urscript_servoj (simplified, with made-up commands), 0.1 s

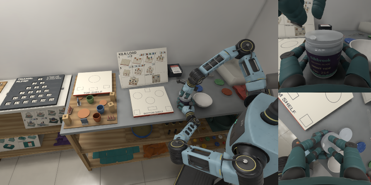R joints -46 141 48 119 -80 68 -34, 450 -185 142, 20 -14 -97, 19 -97 18, 17, tips 18 -16 130, 19 17 131, -19 17 131, -19 -16 131. L joints 61 6 -109 91 -45 -43 -157, 435 -224 52, 59 -80 -9, -80 -59 0, 77, tips 19 45 131, 19 -48 131, -19 -48 131, -19 45 131. Torso joints 689. Base. Camera 302 613 918, 38 -58 -72, -83 -56 2
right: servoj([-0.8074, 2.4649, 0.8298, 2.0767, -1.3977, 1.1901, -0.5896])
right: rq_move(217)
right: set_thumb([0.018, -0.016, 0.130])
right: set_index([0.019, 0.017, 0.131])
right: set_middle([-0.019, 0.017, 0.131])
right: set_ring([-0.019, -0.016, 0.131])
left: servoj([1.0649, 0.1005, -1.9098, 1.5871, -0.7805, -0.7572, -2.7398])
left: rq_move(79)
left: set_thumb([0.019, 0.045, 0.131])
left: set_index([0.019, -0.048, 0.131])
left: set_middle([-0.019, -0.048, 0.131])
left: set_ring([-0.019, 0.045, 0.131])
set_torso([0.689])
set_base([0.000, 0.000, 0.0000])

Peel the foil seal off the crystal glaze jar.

right: servoj([-0.8125, 2.4680, 0.8268, 2.0744, -1.4000, 1.1860, -0.5790])
right: rq_move(215)
right: set_thumb([0.018, -0.017, 0.131])
right: set_middle([-0.019, 0.018, 0.131])
right: set_ring([-0.019, -0.017, 0.131])
left: servoj([1.0643, 0.1007, -1.9095, 1.5864, -0.7833, -0.7565, -2.7373])
left: rq_move(113)
left: set_thumb([0.019, 0.020, 0.128])
left: set_index([0.019, -0.008, 0.125])
left: set_middle([-0.019, -0.008, 0.125])
left: set_ring([-0.019, 0.007, 0.124])
set_base([0.000, 0.000, 0.0001])
